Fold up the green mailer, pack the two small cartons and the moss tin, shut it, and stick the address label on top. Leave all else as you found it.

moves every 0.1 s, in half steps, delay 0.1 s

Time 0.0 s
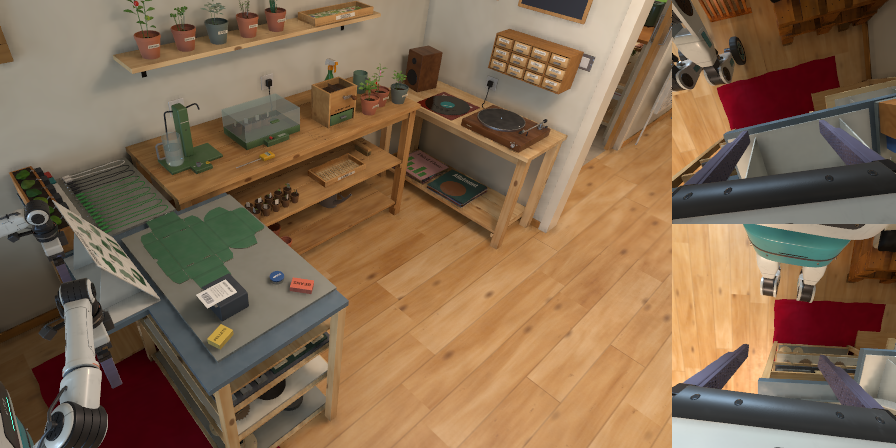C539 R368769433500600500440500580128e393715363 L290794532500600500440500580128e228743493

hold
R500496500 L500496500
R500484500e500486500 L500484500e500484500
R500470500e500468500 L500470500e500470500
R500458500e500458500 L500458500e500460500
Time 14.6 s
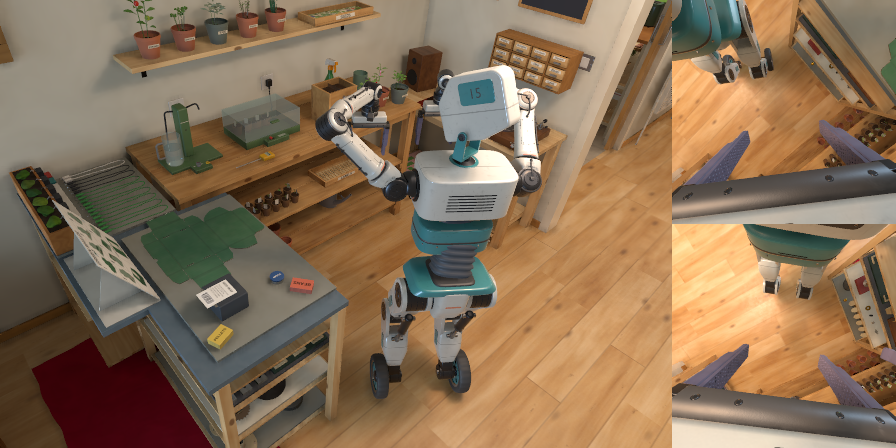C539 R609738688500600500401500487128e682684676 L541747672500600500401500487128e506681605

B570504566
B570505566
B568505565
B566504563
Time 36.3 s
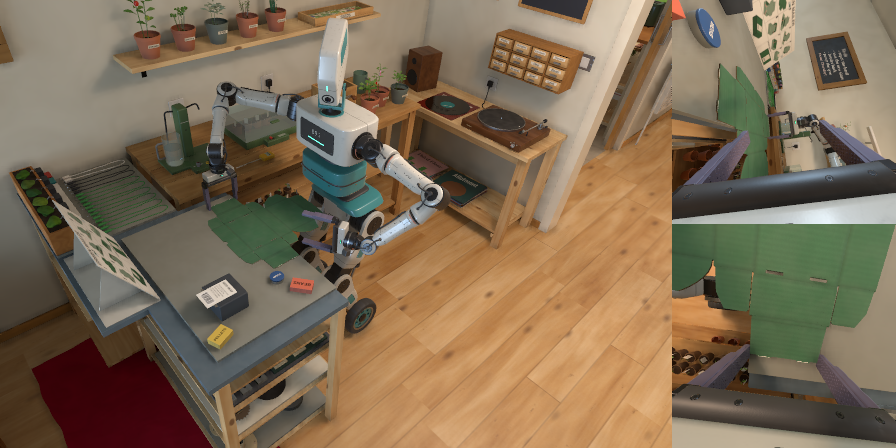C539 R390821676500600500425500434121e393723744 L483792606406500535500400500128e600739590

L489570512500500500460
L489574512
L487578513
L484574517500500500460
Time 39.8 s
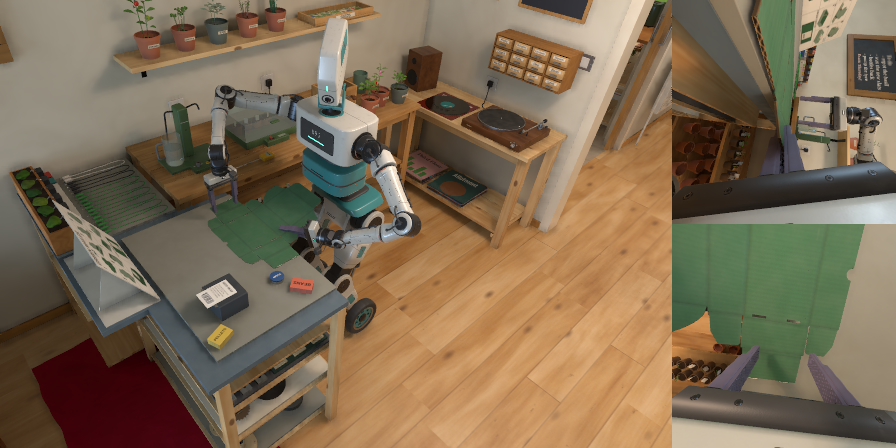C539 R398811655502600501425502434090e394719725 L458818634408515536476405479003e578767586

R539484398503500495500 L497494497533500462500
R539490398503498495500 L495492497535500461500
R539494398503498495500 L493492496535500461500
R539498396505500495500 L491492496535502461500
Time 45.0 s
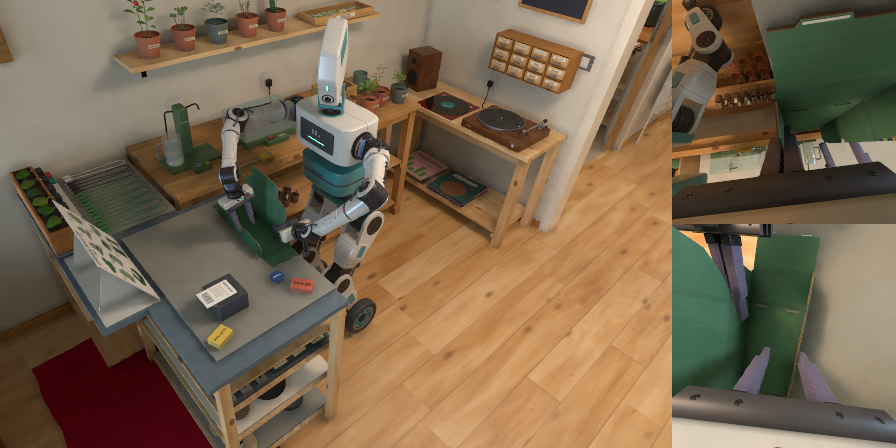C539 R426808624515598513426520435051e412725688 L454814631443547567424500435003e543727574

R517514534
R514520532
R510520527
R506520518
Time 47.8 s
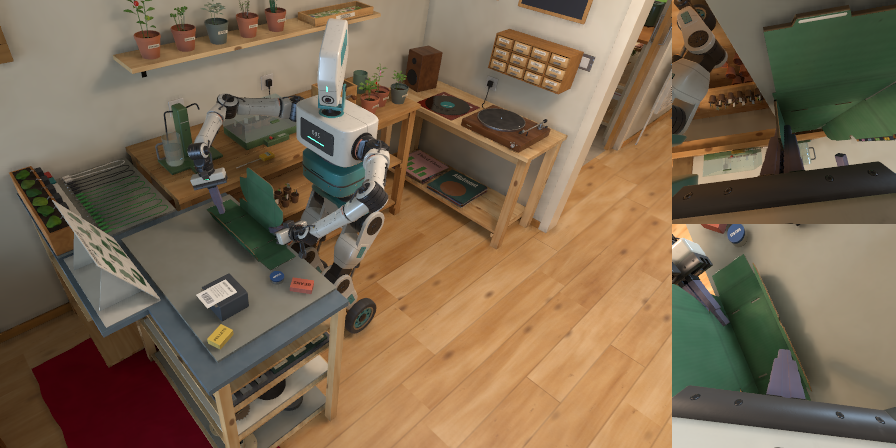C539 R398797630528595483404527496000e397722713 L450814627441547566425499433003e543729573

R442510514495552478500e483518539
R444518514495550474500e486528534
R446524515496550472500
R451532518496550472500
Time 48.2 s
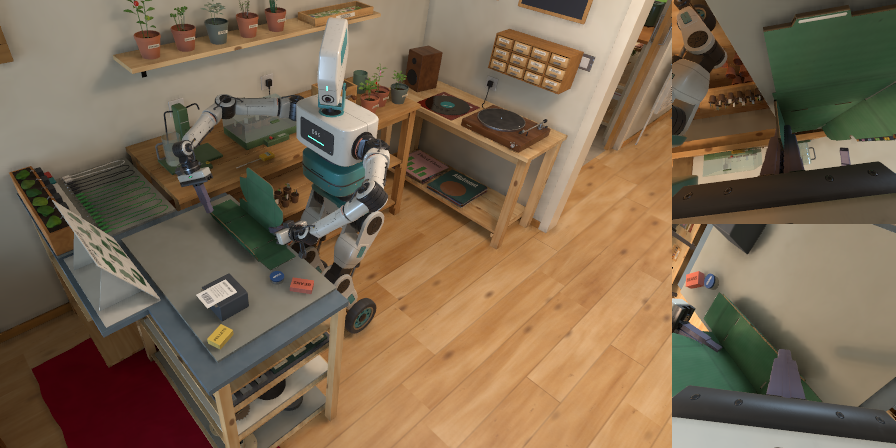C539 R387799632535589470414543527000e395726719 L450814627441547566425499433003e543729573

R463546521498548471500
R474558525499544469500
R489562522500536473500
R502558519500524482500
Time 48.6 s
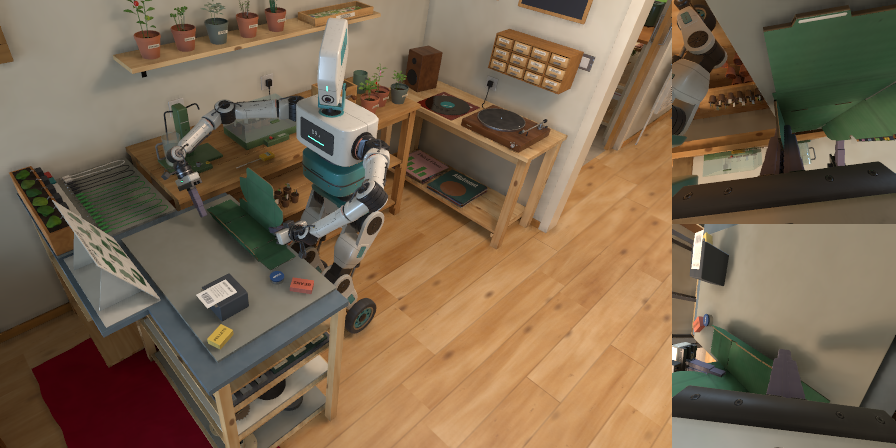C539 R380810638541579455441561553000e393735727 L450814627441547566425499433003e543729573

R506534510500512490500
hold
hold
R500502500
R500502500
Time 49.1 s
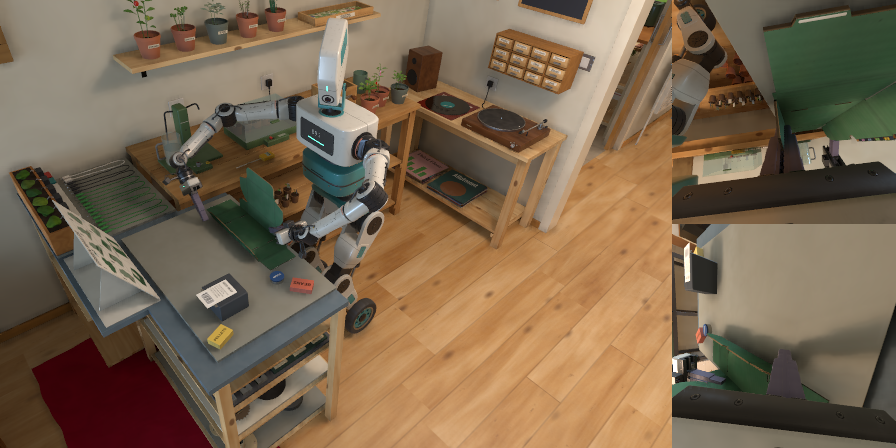C539 R380816639542577452450564558000e392741730 L450814627441547566425499433003e543729573

hold
hold
R520504513
R540508525500498500500
R546502533
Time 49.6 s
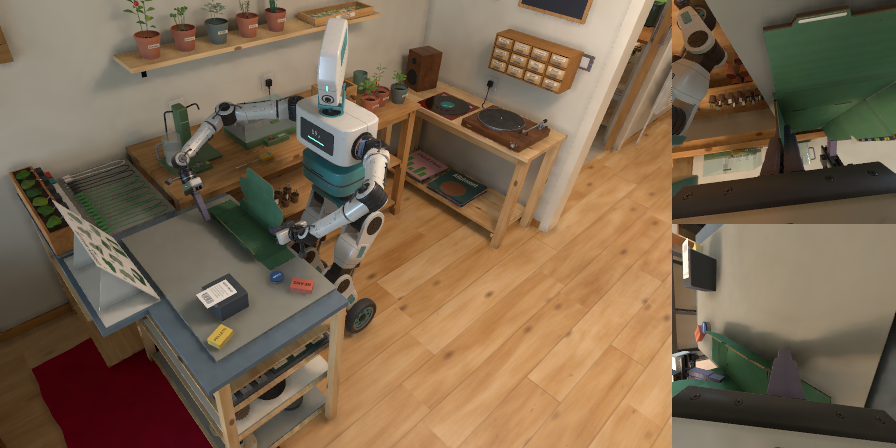C539 R384817641542577452449564558000e392740732 L450814627441547566425499433003e543729573

R547494531
R551488519
R556488506
R553488491e500482508
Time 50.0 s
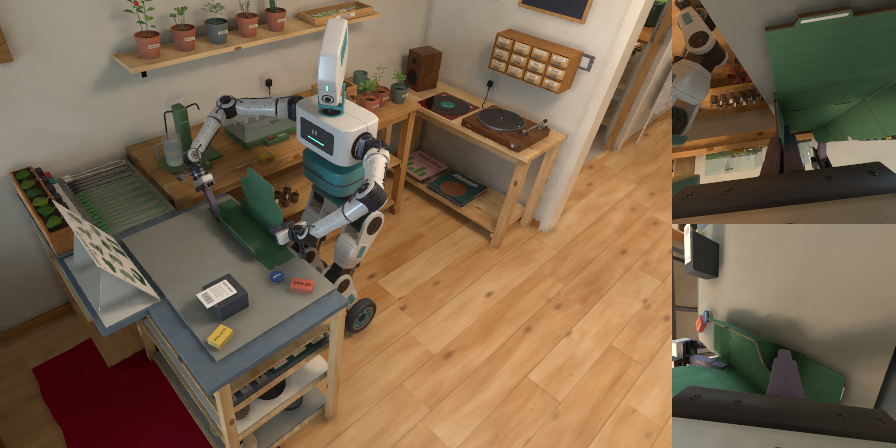C539 R394815646542577452449564558000e392737743 L450814627442547566425499434003e542729573

R549494480e499486494
R541498464e498492473
R532504456
R517504450
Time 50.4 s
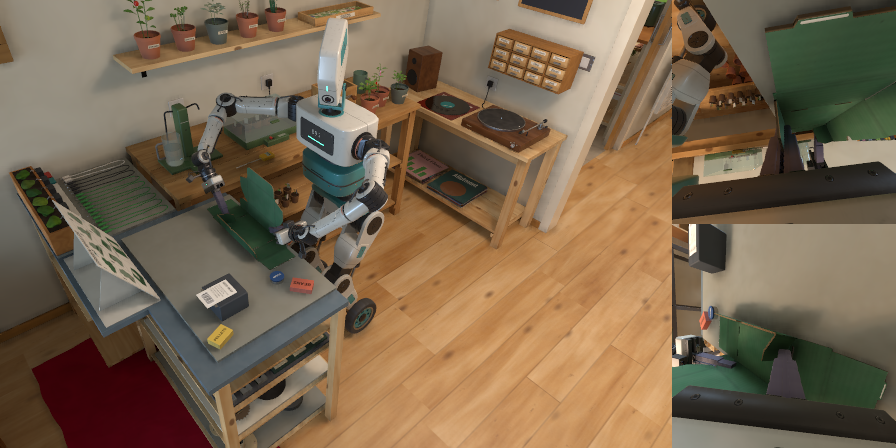C539 R404814641542577452449564558000e392734742 L450814627441547566425499434003e542729573

R504510454
R498506471498500500500
R499502496
R499500533
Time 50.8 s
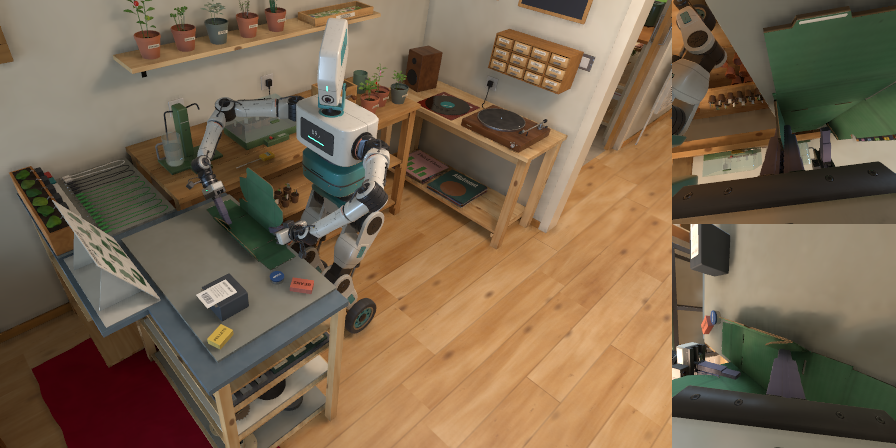C539 R405815633543577452449564557000e392736734 L450814627441547565426499433003e543729573

R500500566
R497500596505500505500
R493500615510500508500
R485500624517500514500
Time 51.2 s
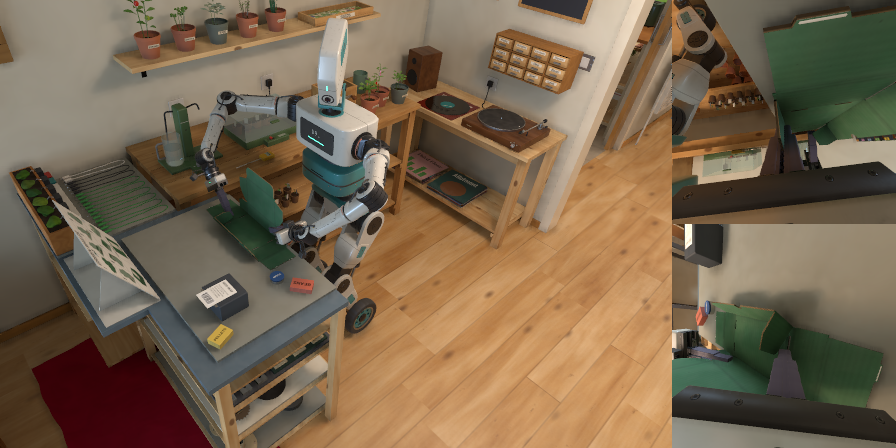C539 R405815653540580454447561559000e393733752 L450814627441547566425499433003e543729573

R485504626523498517500
R516504614518498512500
R554504590
R571504530490500490500
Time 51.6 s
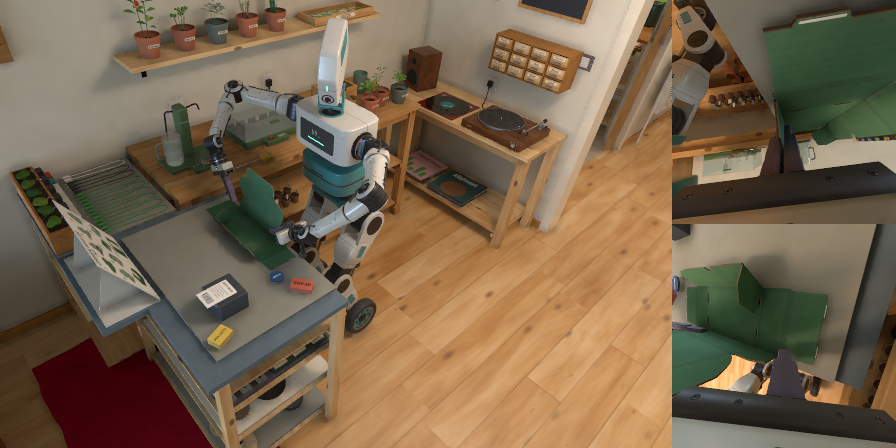C539 R406816676532587463442549565000e397729767 L450814627441547566425499433003e543729573

R566504471477500476500
R526502446480498479500
R486498442490500490500
R472498443499500494500
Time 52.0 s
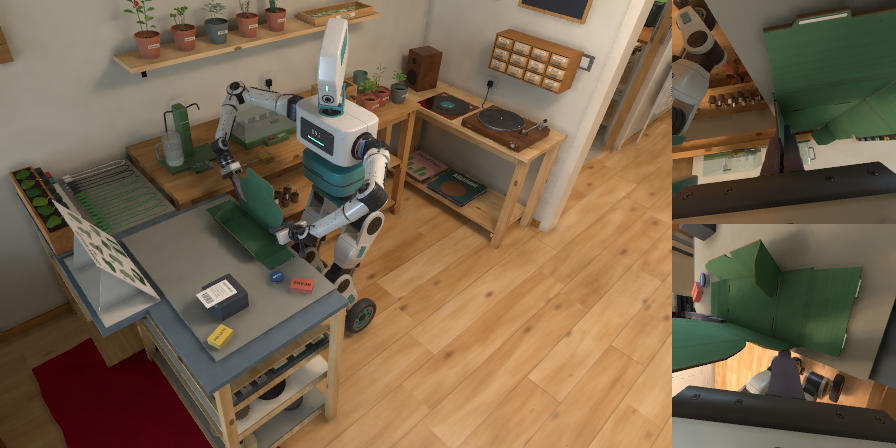C539 R415816670542577453448563558000e399733771 L450814627441547565425499433003e543729573

R473500445504500493500
R487500440508500492500
R503502441511500488500
R522500445513502487500
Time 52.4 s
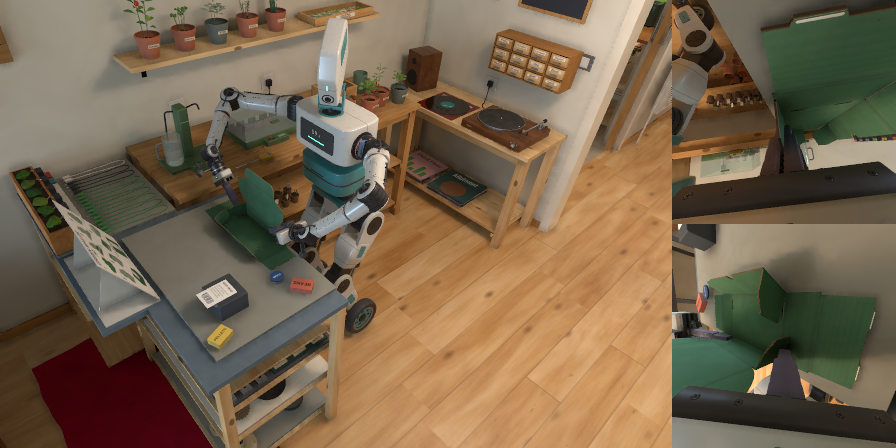C539 R412816656549576457453564561000e393735753 L450814627440547565426499432003e543729573

R538500455513502488500
R548498469506500491500
R550500486
R531500497
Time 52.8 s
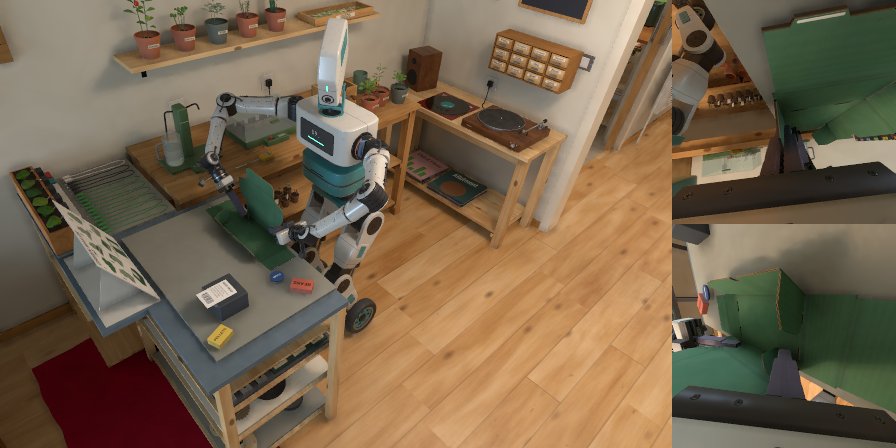C539 R421816650554575462458563565000e392735744 L450814627440547565426499433003e543729573

R506500501502500500500
R480494506507500504500 L500504500502500498500
R461484508512498509500 L500504500503500497500e504508499
R452474514522494513500 L500504500505500495500
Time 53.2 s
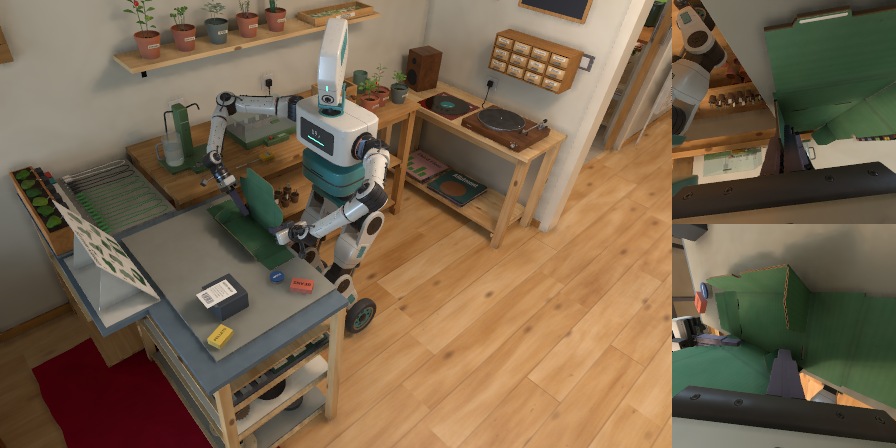C539 R420815650552578465456560567000e392734743 L450814627441547566425500434003e542729573

R453466518531492517500 L500504500505500495500
R457460517538490523500e508436434 L500504500505500495500e500508500
R463458510544488524500e515438413 Le504512501
R469466491547486520500e526456383
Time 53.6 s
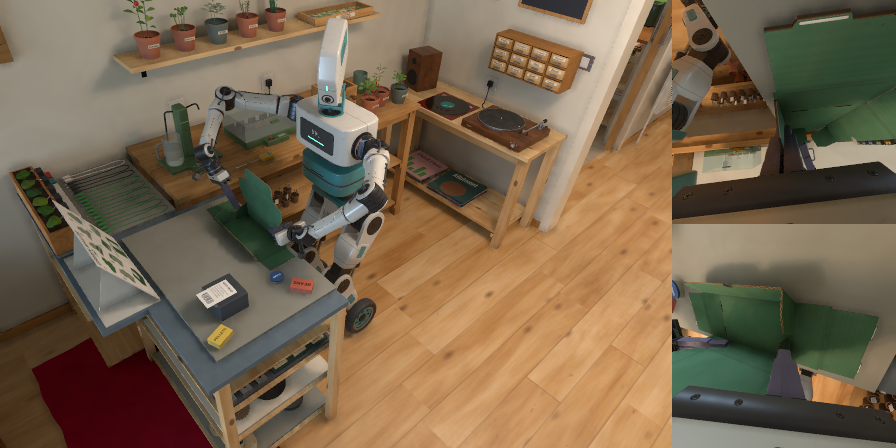C539 R410807654542590488445536575000e393723734 L450814627443547567425504434003e543730573

R475478472545484518500
R483484468538486514500
R490488473528490510540
R493494486517494506540
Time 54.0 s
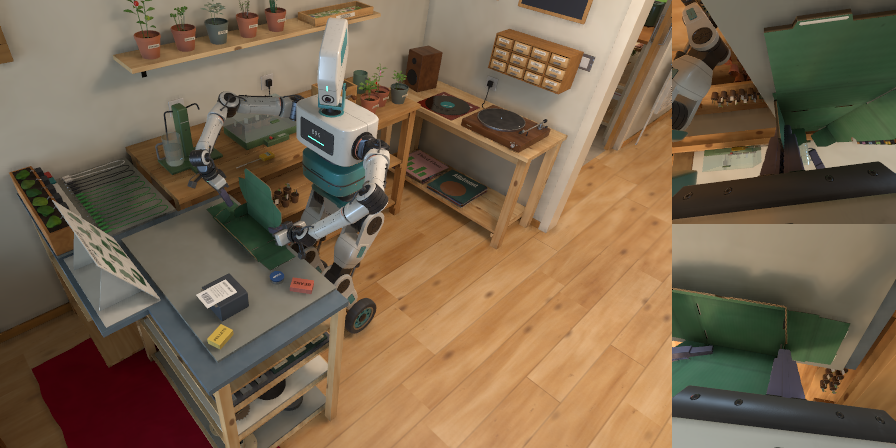C539 R406801648530593520435505575000e400717708 L450814627443547567425504434003e543731573

R497500495505498503540
R500500500500500502540
R500500500500500500540
hold
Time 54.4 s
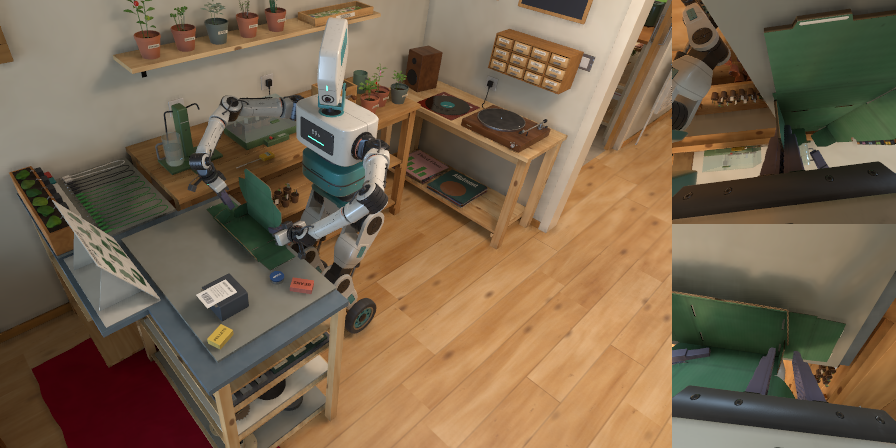C539 R405801647528593525433500574050e404718701 L450814627443547567425504434003e543731573

hold
hold
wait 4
R504522501500500498500
R509544504503502497500
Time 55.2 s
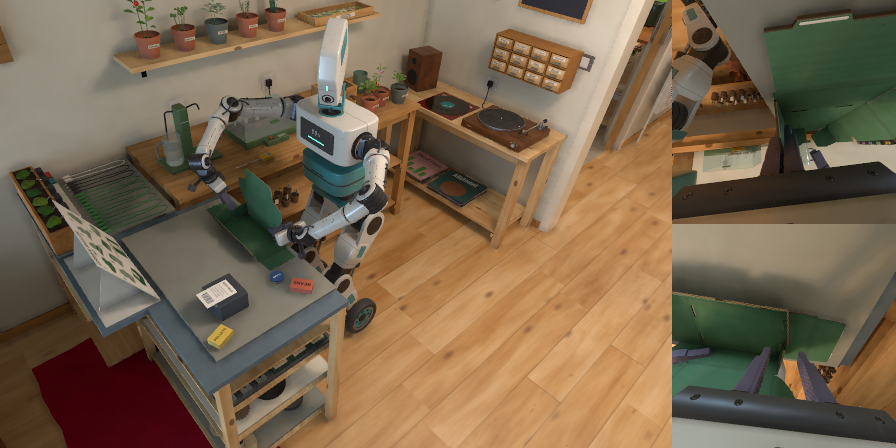C539 R405801647528593525433500574050e404718701 L450814627443547567425504434003e543731573

R511554505505502495500
R510548502503500495500
R506530501
hold
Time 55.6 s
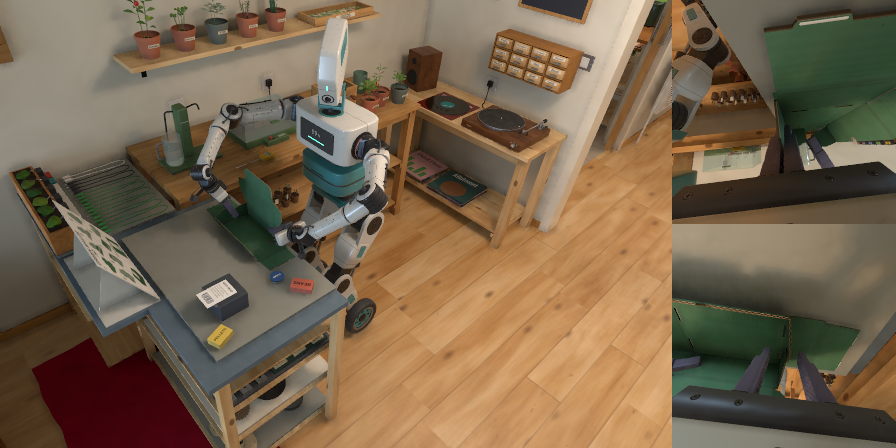C539 R407812648532591528434500575050e404725698 L450814627443547567425504434003e543731573

hold
R500500500500500500494
hold
hold
hold
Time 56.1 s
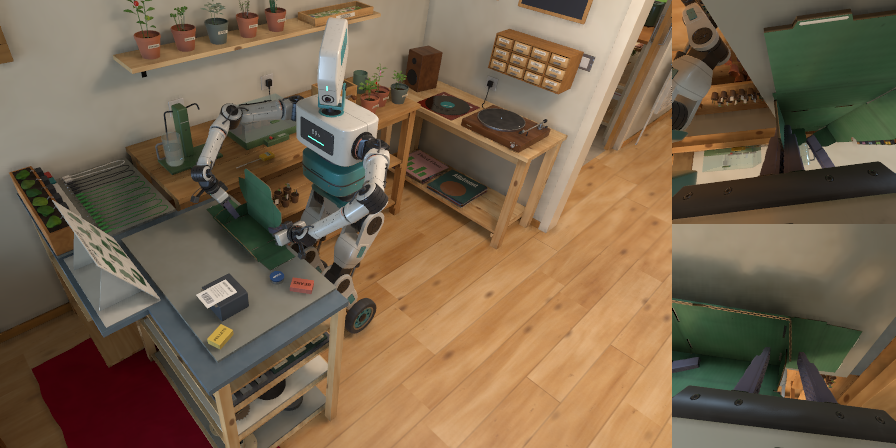C539 R407812648531591527434500575044e404726698 L450814627443547567425504434003e543731573

R500500500500500500494
hold
R498500500500500500494
hold
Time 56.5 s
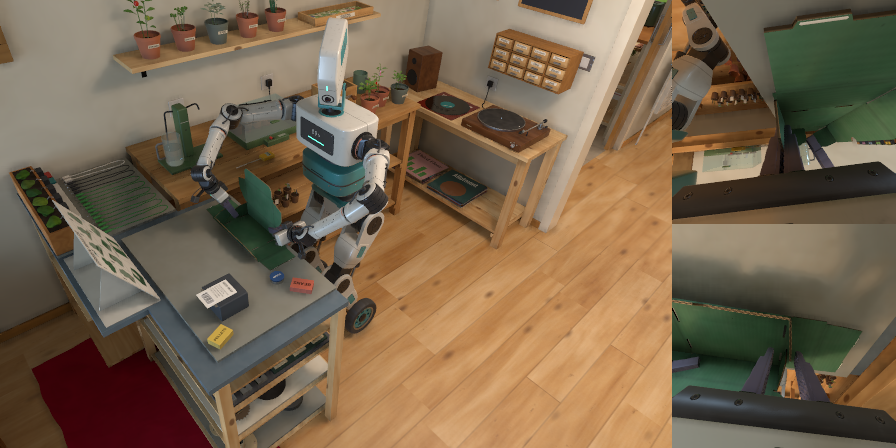C539 R407812648531591527434500575032e404726699 L450814627443547567425504434003e543731573

R500500498500500500494
hold
R500500500500500500494
hold
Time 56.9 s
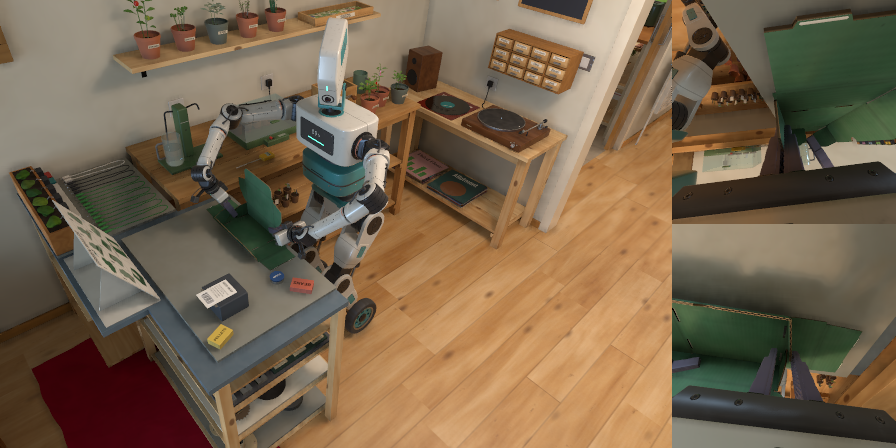C539 R407812648531591527434500575020e404726698 L450814627443547567425504434003e543731573

R500502500500500500494
hold
R500500500502500500495
hold
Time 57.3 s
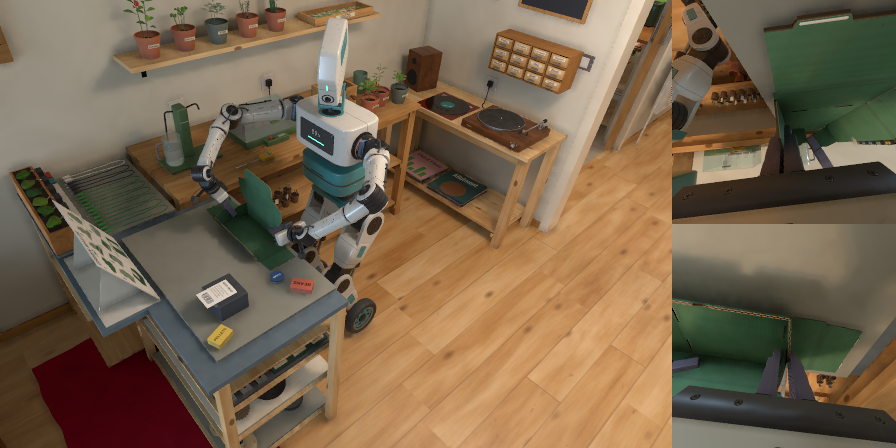C539 R407812648531591527434500575008e404726699 L450814627443547567425504434003e543731573

R500500500500500500497
hold
R500502500500500500497
R502510500
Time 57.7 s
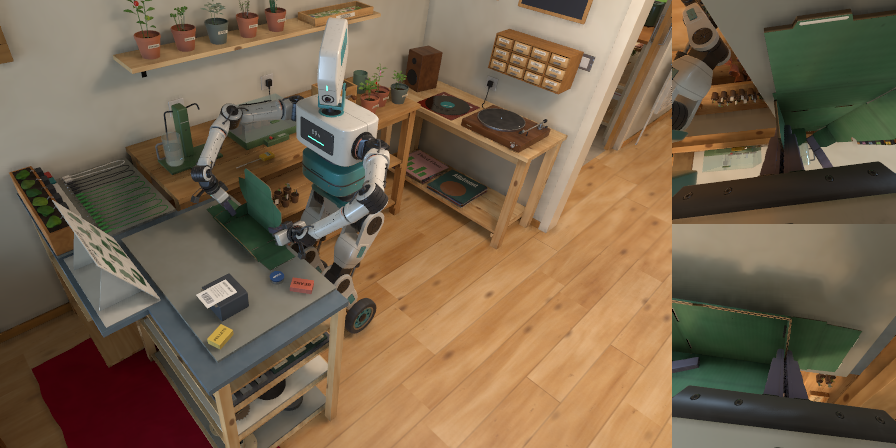C539 R408812648531591528434500575003e404726698 L450814627443547567425504434003e543731573

R507520504
R511530506500500500504
R514540509
R518550510
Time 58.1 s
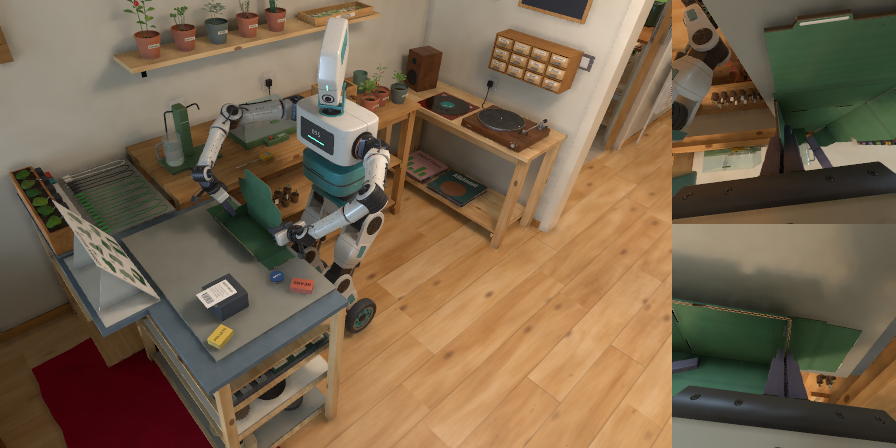C539 R408813648531591527434500575002e404726698 L450814627443547567425504434003e543731573

R520558513
R512550511500500498500
R507542508
R507538508
